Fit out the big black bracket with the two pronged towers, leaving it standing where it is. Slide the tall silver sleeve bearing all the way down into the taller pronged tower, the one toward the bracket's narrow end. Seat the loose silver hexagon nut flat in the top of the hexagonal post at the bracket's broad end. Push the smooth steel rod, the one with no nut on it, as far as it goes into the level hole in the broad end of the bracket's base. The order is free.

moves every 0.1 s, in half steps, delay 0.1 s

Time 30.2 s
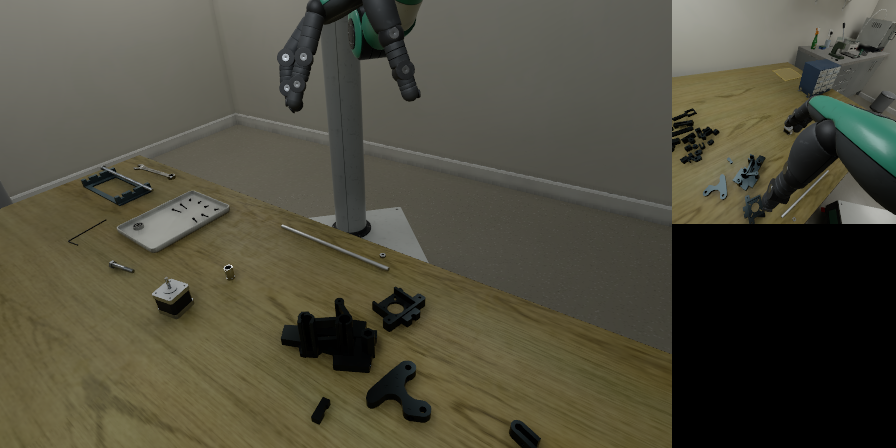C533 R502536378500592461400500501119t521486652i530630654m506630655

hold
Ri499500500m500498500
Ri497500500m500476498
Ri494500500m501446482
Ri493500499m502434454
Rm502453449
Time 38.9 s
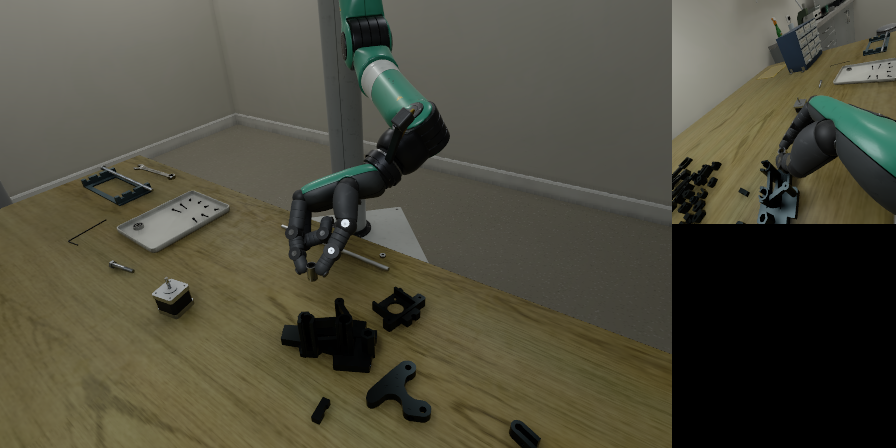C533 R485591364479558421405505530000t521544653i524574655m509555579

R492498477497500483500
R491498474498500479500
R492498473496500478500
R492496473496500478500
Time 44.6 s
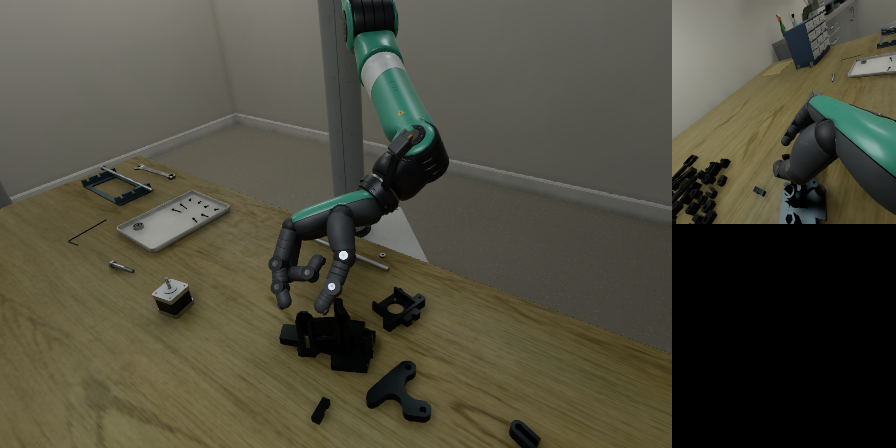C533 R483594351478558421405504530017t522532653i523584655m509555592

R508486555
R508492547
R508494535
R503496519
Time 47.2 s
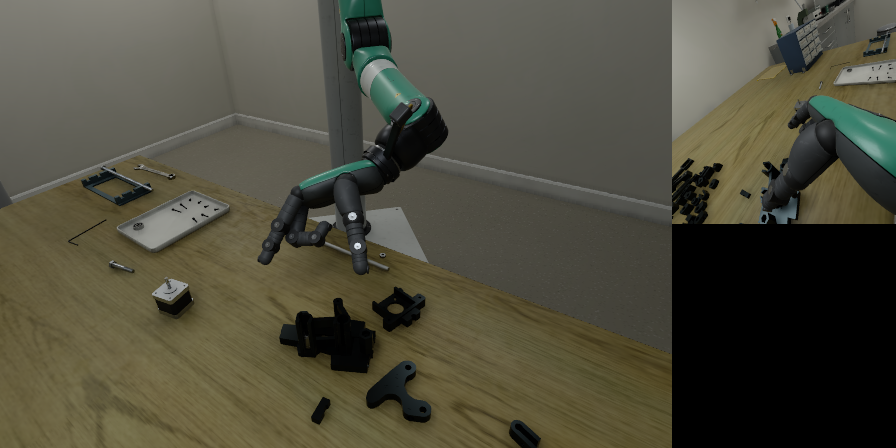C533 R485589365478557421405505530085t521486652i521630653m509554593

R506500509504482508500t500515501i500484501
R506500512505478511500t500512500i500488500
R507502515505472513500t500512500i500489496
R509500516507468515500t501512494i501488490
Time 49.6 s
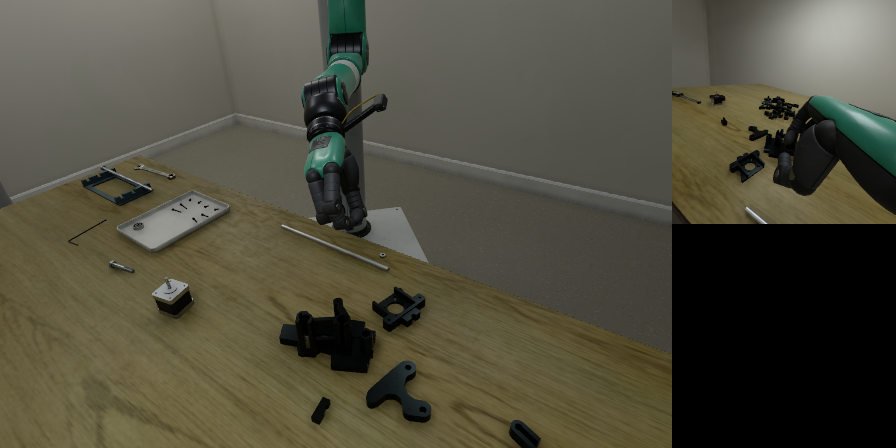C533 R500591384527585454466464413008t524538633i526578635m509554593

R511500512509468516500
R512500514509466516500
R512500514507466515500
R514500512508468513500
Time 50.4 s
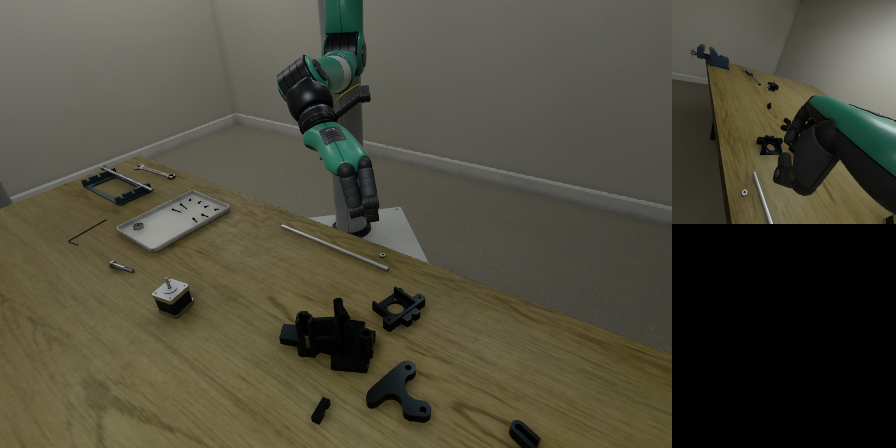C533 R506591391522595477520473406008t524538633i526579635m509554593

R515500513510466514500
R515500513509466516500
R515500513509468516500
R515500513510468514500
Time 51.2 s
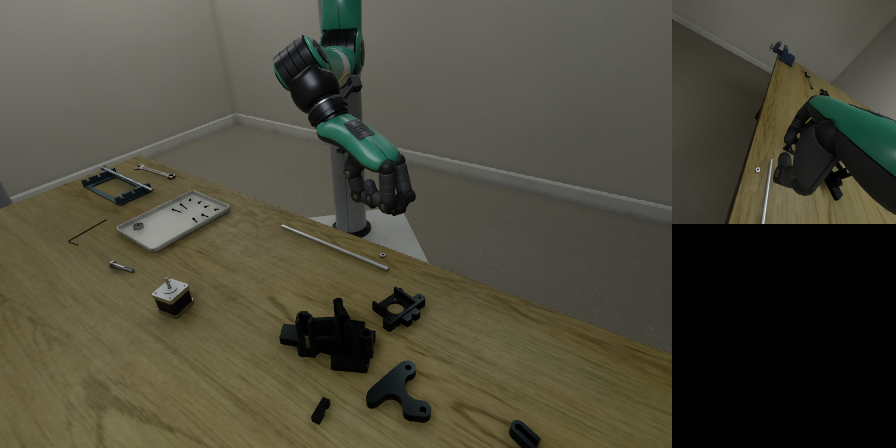C533 R512592398505600496566493425008t524538633i526579635m509554593

R504566505504490505500
R502562501
R500550500
R500534500
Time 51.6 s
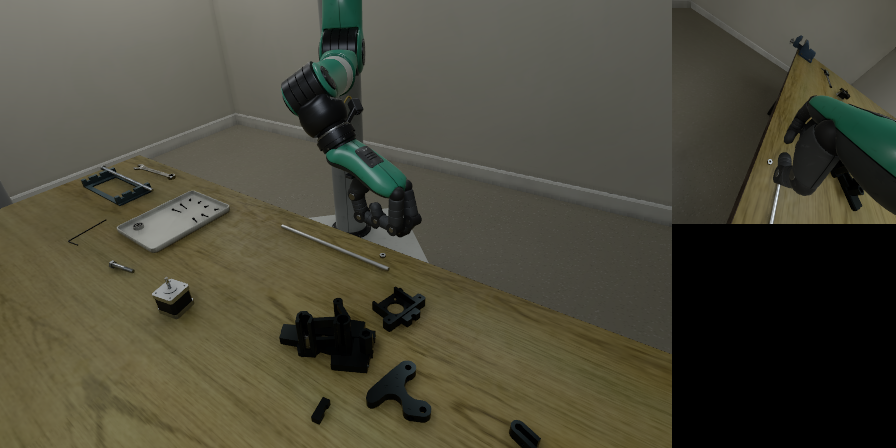C533 R513605399501600499573499432008t524538633i526579635m509554593

R500516500
R500504500
hold
hold
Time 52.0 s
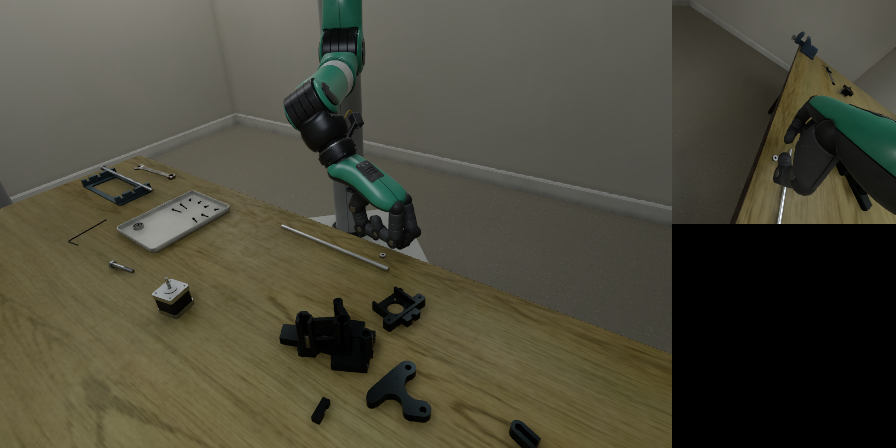C533 R513610399501600499573498432008t524538633i526579635m509554593

R499510502500502500500
R499524502500506500500
R499530502500508500500
R499528502500506500500
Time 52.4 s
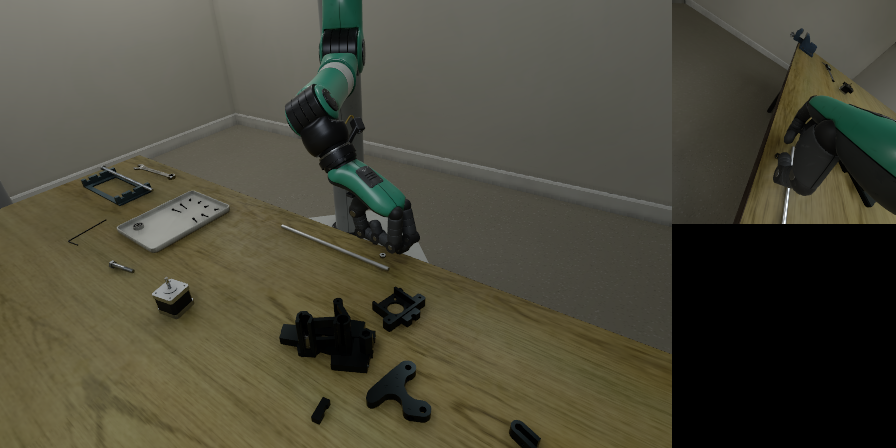C533 R513613399501600499571498430008t524538633i526579635m509554593

R500522503500504500500
R500518503
hold
hold
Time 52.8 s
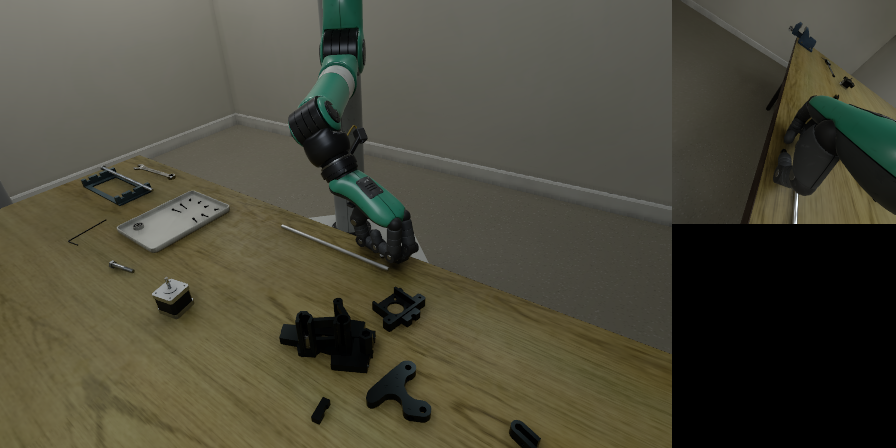C533 R513618400501600499569499428008t524538633i526579635m509554593

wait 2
R500500500t500505500i501495500
hold
Ri500495500
Rt500502500i500495500
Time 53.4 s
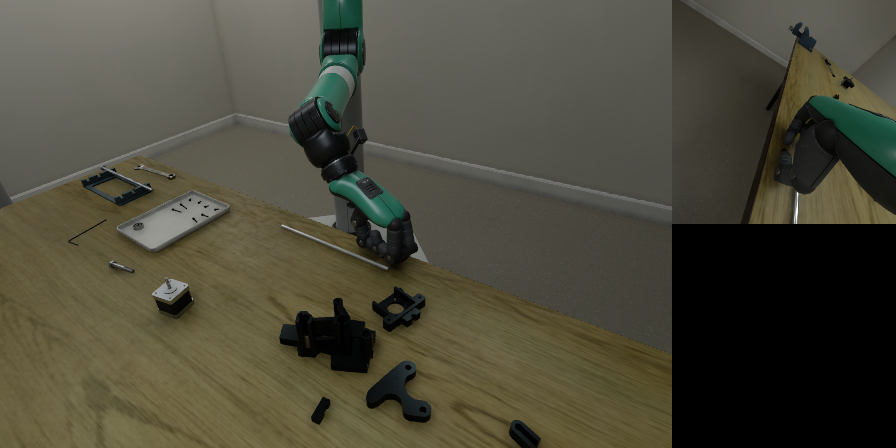C533 R513618400501600499569499428002t524542633i527575635m509554593

Rt500502500i500495500
Rt500503500i501495500
Rt500503500i501495500
Rt499500500i500498500
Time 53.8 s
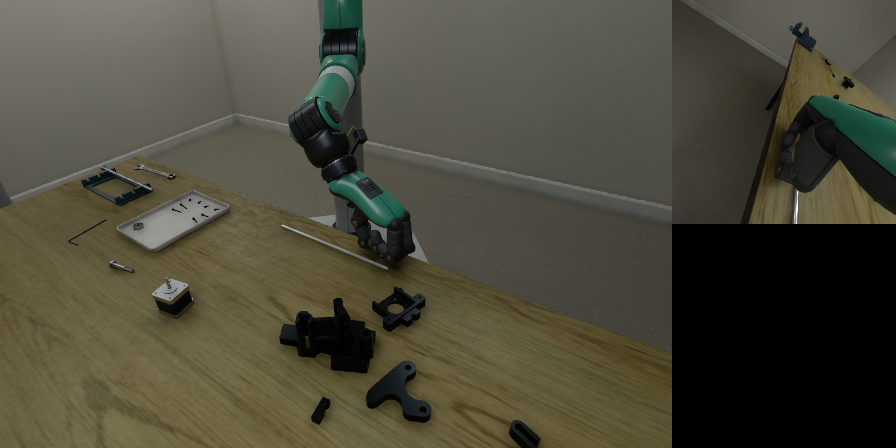C533 R513618399501600499569499428000t524544633i527569635m509554593

Rt500501499i500499499
Rt500503498i500498498m500500496
Rt501503498
Rt501504498i501496498m500500496
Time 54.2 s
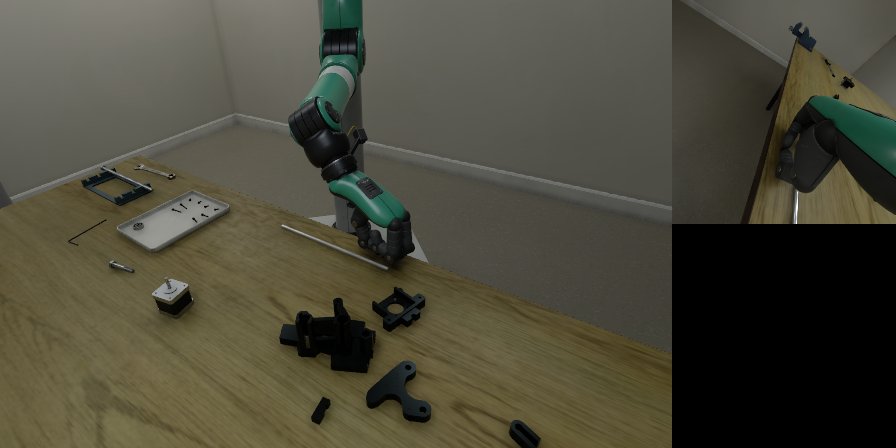C533 R513618399501600499569499428000t524544633i527569635m509554592

Rm500500496
Rm500500496
Rm500500496
R500494500m500500496
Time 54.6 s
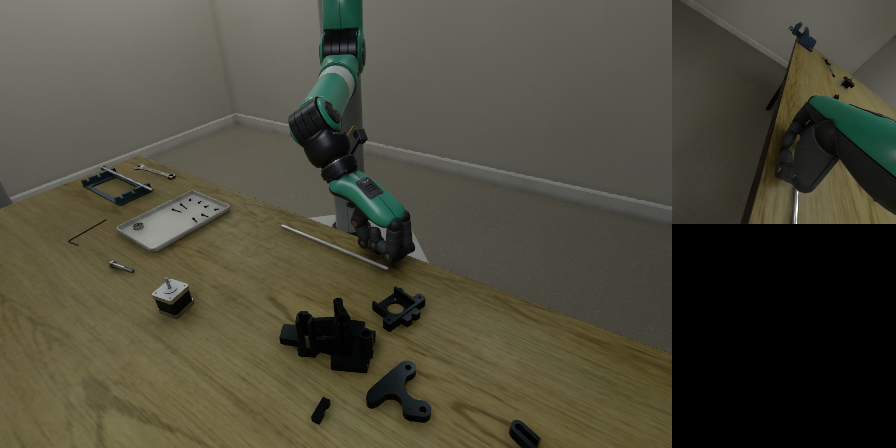C533 R513618399501600499569499428000t524544633i528569635m509554586

R500486500
R500480500m500501497
R500476500
R500470500
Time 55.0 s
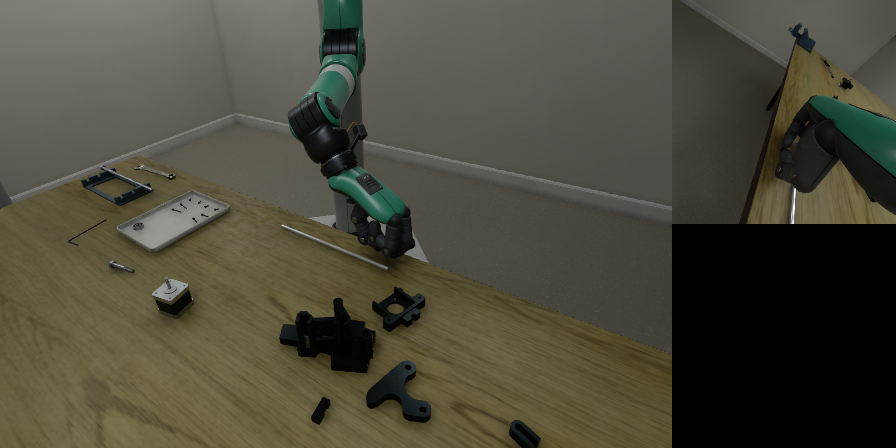C533 R513615399501600499569498428000t524544633i528569635m509555582

R500458500
R500442497500502500500
R499424494500504500500
R498426486497510500500
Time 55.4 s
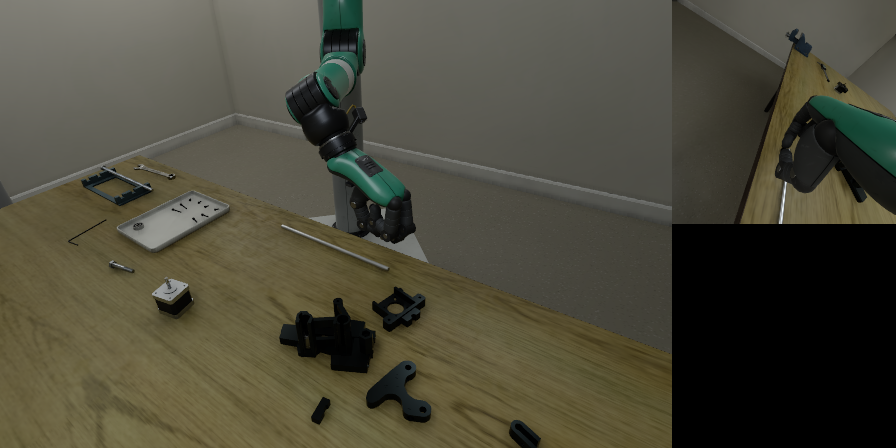C533 R513606399501600499569498427000t524544633i528569635m509555581

R492448473496522499500
R491474464494532498500
R490490459491536499500
R491498460491536499500
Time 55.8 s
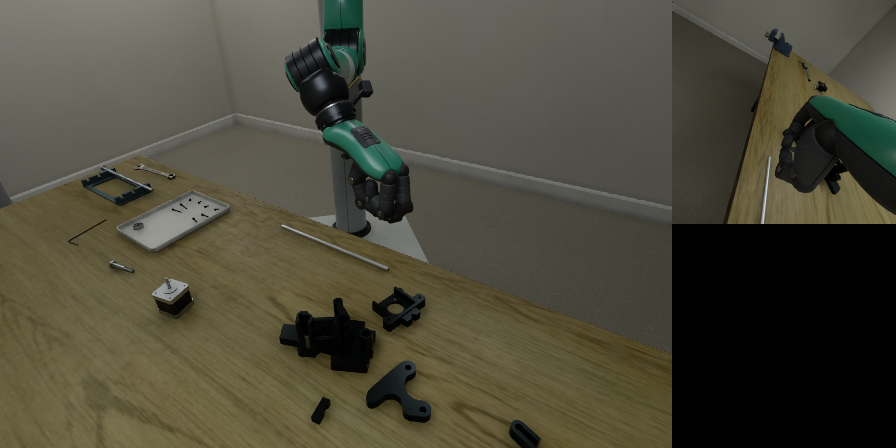C533 R511594394501600495557496418000t524544633i528569635m509555581

R491500460491534499500
R490500459490534500500
R490502459492536501500
R491502460492536501500
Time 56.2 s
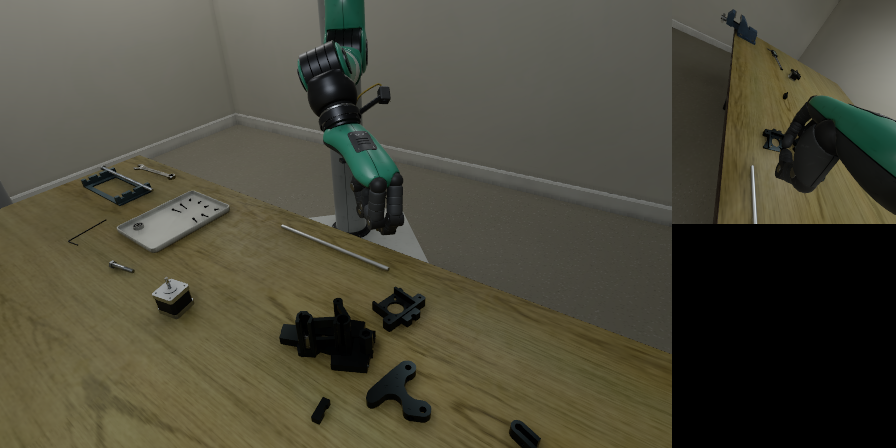C533 R509594385500599489533490406000t524544633i528569635m509555581

R491502460490536500500
R491502460490536500500
R491500460490536500500
R491500460490534500500
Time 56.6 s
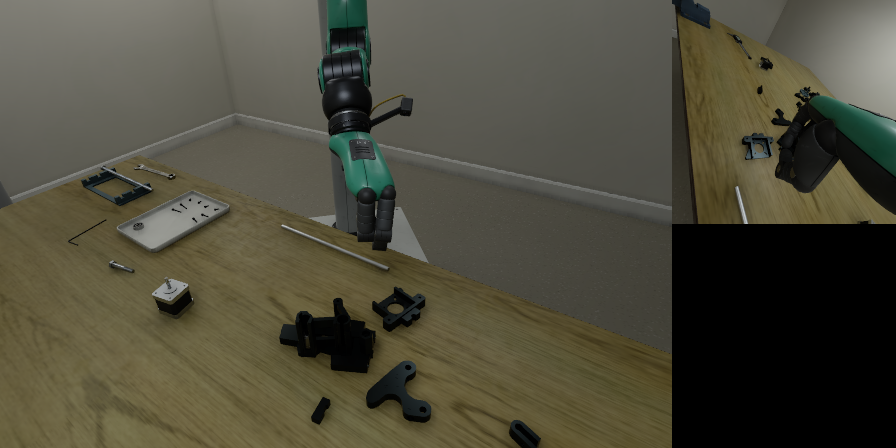C533 R507594376497599484507484401000t524544633i528569635m509555581

R491502460493534500500
R491502460493536500500
R493500458490536500500
R493502458490536500500
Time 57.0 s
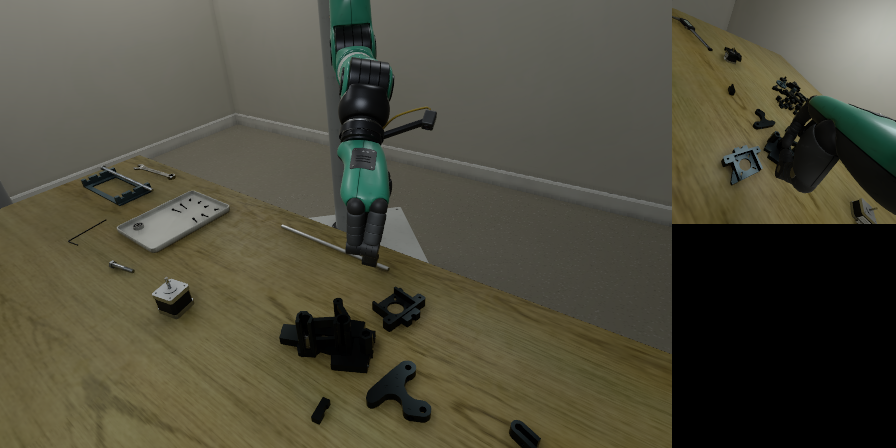C533 R505594367493598480480479404000t524544633i528569635m509555581

R493502458492536501500
R491500460492534501500
R491500460492534501500
R491500460493536500500
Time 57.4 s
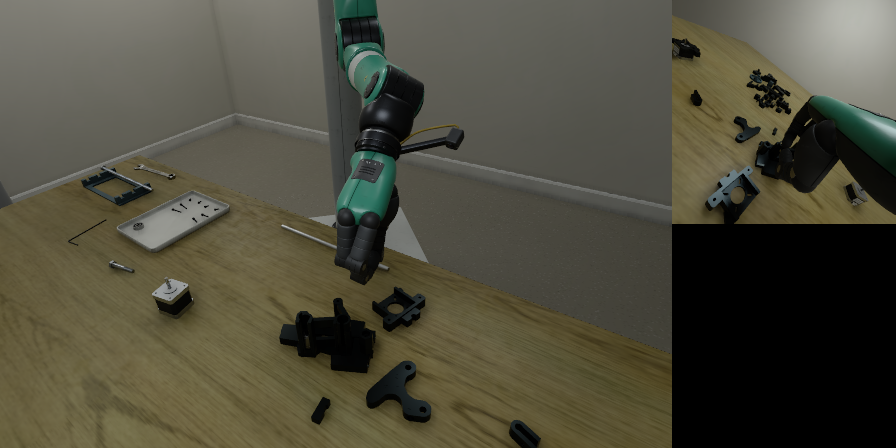C533 R502594357487596476456473414000t524544633i528569635m509555581

R493500458493534500500
R494504464493530500500
R495514472494524501500
R497520483496516502500
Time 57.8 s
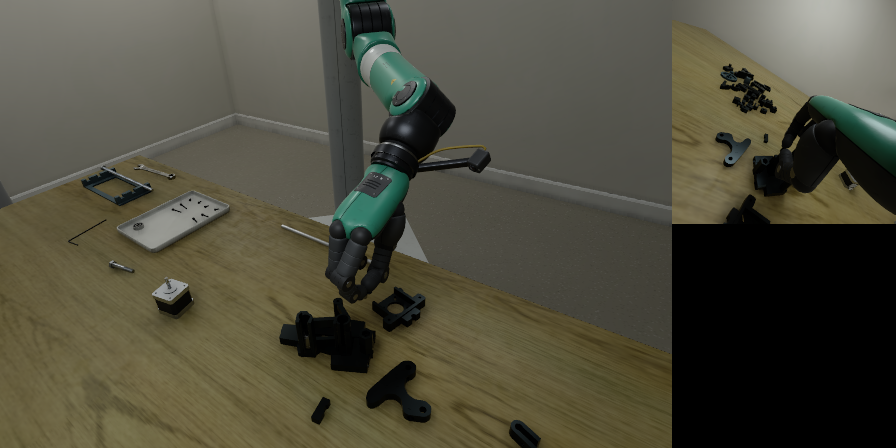C533 R500594349482595475436469430000t524544633i528569635m509555581

R500526493
R500522500
R500510500
hold
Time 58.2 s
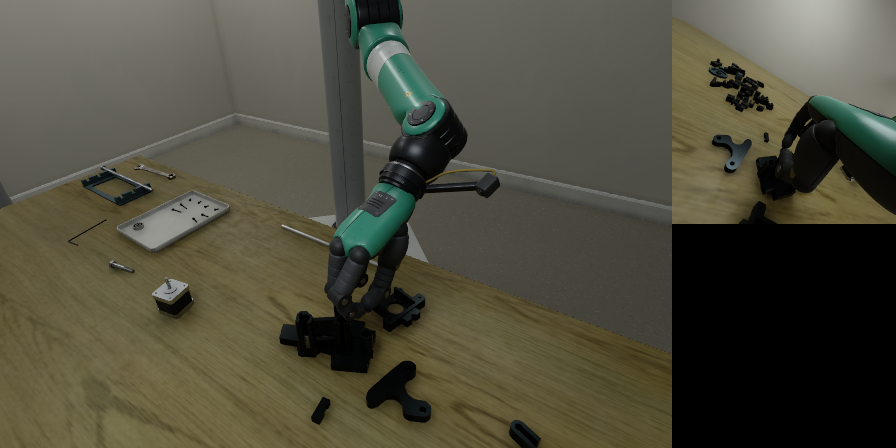C533 R500599346479595475431468435000t524544633i528569635m509555581

hold
hold
R501510498
R504520498
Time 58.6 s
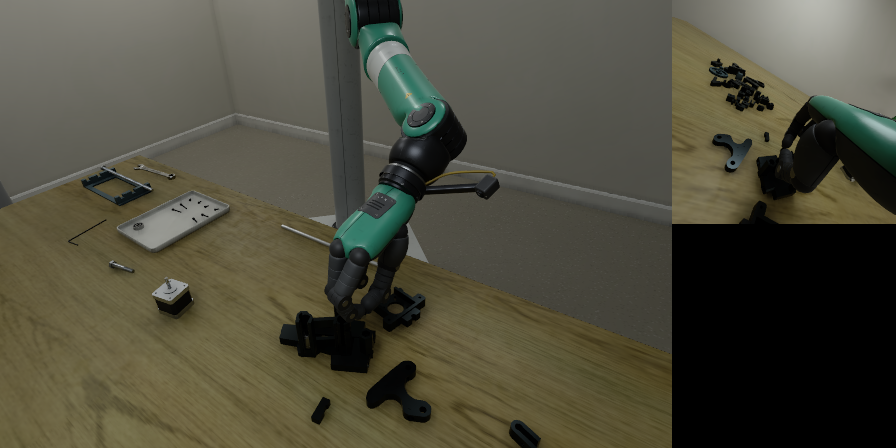C533 R500600346479595475431468435000t524544633i528569635m509555581

R504522498501500498500
R502518497
R501518498
R501514498
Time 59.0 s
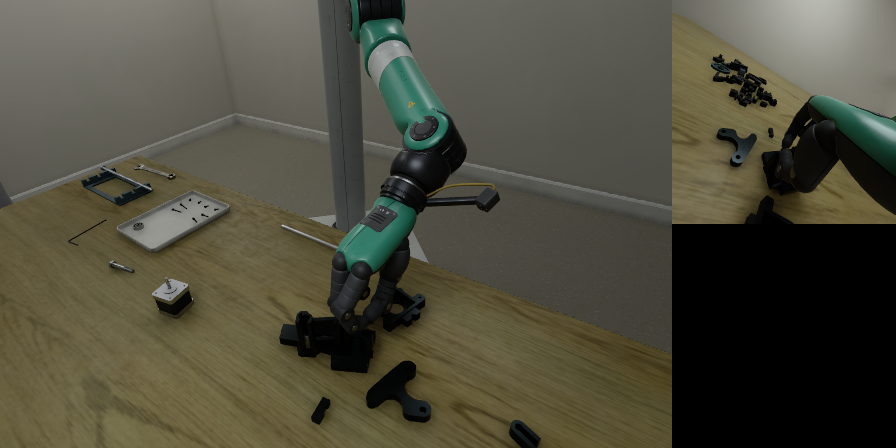C533 R500604346480595475431468435000t524544633i528569635m509555581

R500510500
R500508500
R500506500
R500504500
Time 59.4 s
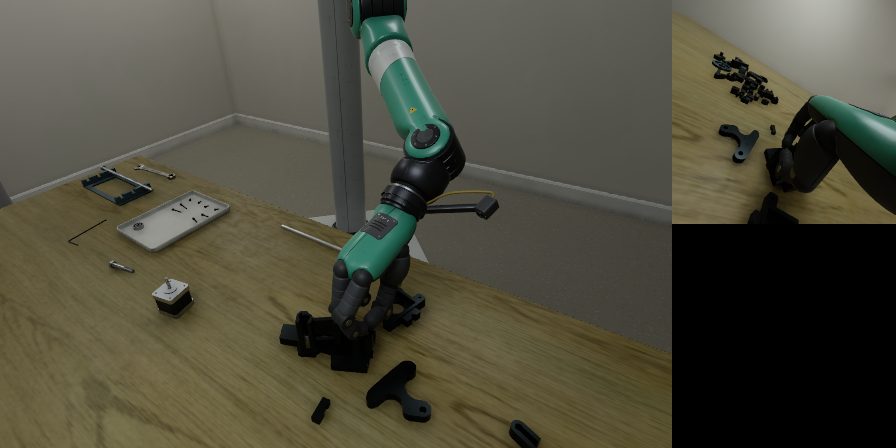C533 R501607346480595475431468435000t524544633i528569635m509555581

hold
hold
R502500501
hold
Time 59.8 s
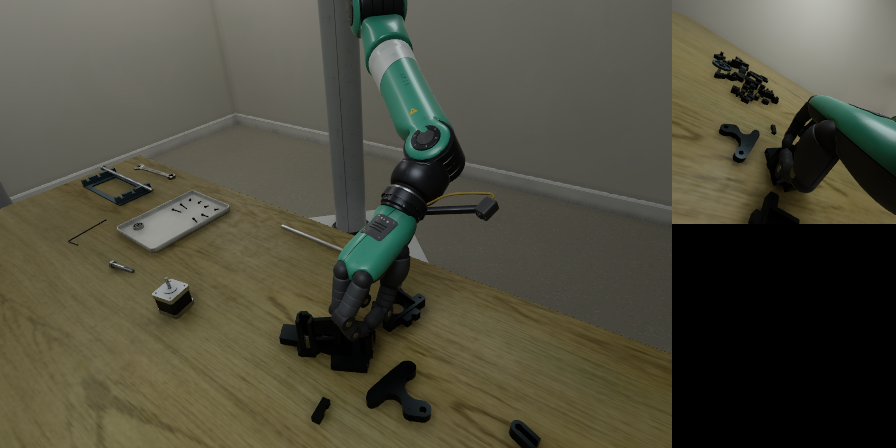C533 R501607346480595475431468435000t524544633i528569635m509555581

R502500501
R502500501
R500500503505500496500
R498500499512500489500
R497500498518500485500
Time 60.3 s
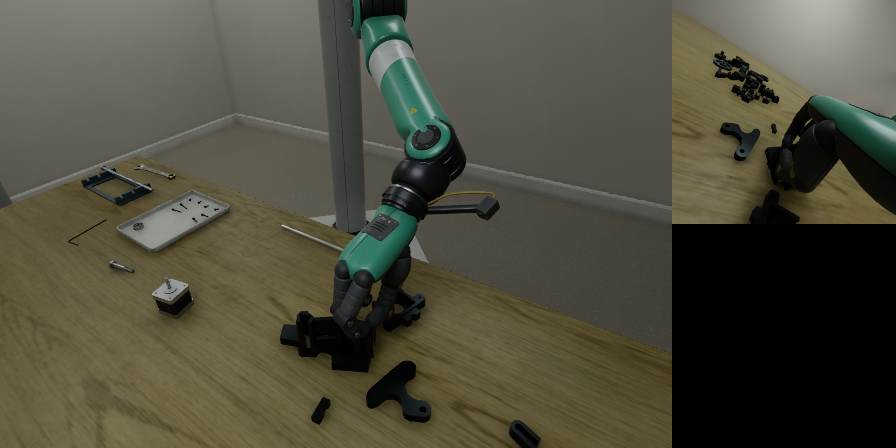C533 R501607346481595477431470434000t524544633i528569635m509555581

R498500496519500484500
R498500496521500483500
R496500495521500483500
R498498499512500489500
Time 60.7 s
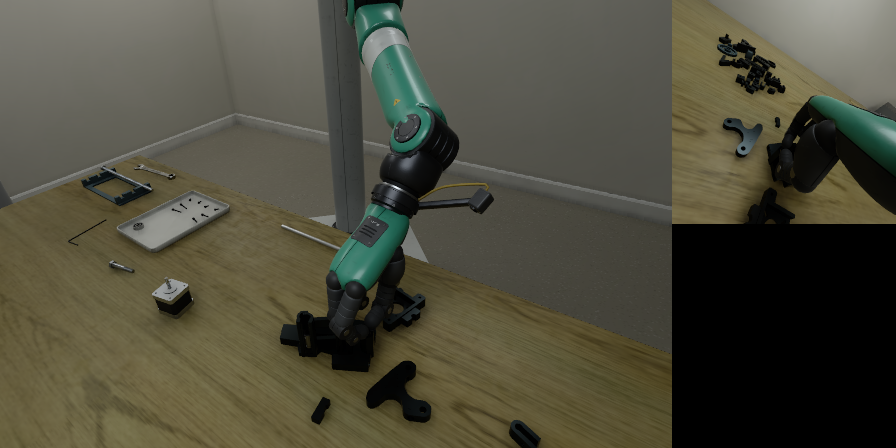C533 R501608346492599490428488432000t524544633i528569635m509555581

R500498500
hold
hold
Rt501503499i500497498
